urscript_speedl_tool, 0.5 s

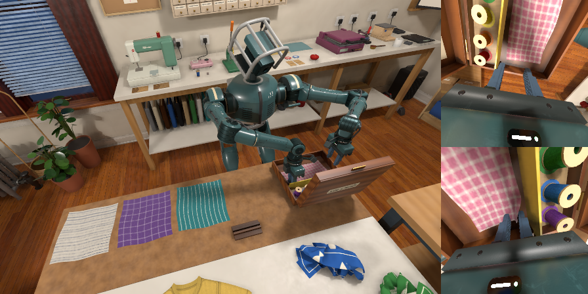R 297 837 604, 4 98 -17, 23 -18 -96, 18. L 486 746 662, 1 100 0, -24 0 97, 40. Base. Camera 864, -4 69 72, 100 6 0

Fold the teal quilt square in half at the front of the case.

speedl(in_tool([-0.001, 0.009, -0.018, 0.00, 0.00, 0.00]), a=5) # right
rq_move(213) # right
speedl(in_tool([0.000, 0.000, 0.000, 0.00, 0.00, 0.00]), a=5) # left
rq_move(162) # left
set_base([0.000, 0.000, 0.000])
